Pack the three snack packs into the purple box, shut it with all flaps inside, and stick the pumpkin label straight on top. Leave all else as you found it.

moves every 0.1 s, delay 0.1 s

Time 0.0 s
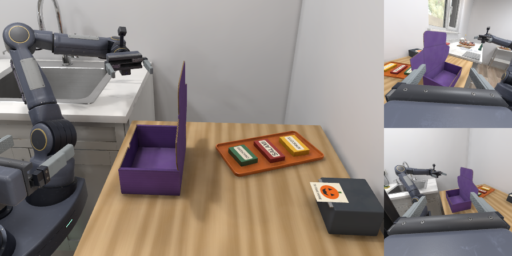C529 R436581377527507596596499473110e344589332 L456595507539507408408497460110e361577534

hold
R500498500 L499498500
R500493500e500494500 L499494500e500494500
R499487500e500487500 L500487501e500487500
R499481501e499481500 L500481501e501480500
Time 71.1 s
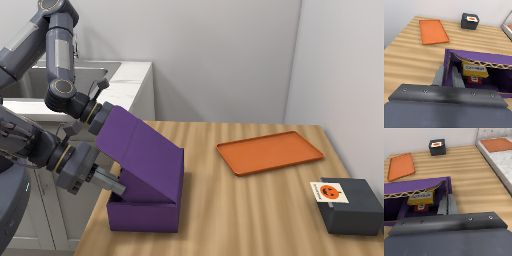C529 R465623400584554496494501400002e424542342 L466622453585553496496498400020e401553521

L478484524
L486480531499501503500
L502473526498502509500
L515467513496504512500e449465480
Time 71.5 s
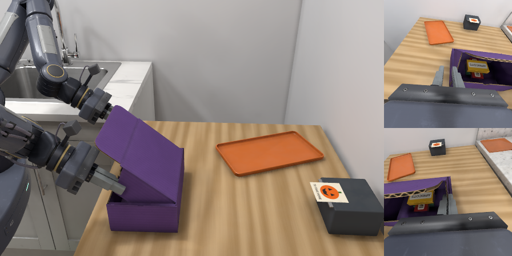C529 R464623400584553496494501400002e424542342 L460615462583556495496498400020e383543524

L520466500495505512500e475483487
L521469493495505512500e502506506
L523477486495505514500e528523518
L526485480494506516500e548531516
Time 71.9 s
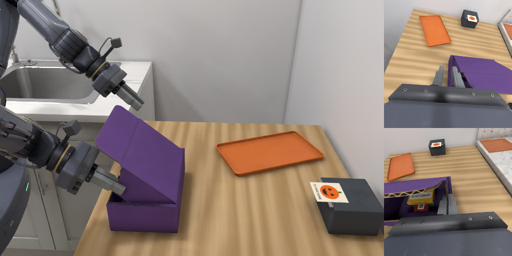C529 R465623399584553495494501400002e424543342 L468602463572569486491490401020e370535520

L528501470495506516500e560532505
L529515465495505515500
L527526462496505513500
L525528463496504511500
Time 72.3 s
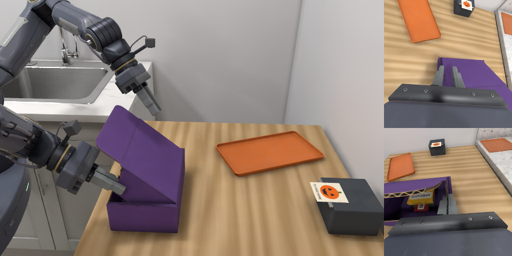C529 R465623400584554495494501400002e424543342 L481604451553581475487479403020e393548523

L524529463497504510500
L525529463497504510500
L525530464496504510500
L524531465496503510500
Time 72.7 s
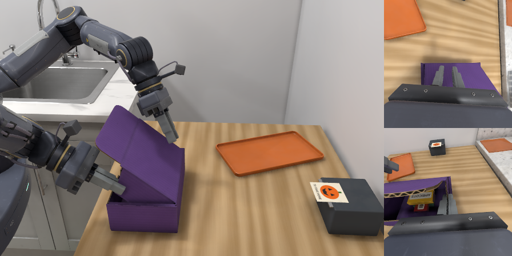C529 R464623400584553495494501400002e424542342 L492617435538587468484472405020e414561513

L519534471497502507500
L513538476
L505533485500500500500
L499523491500500500500
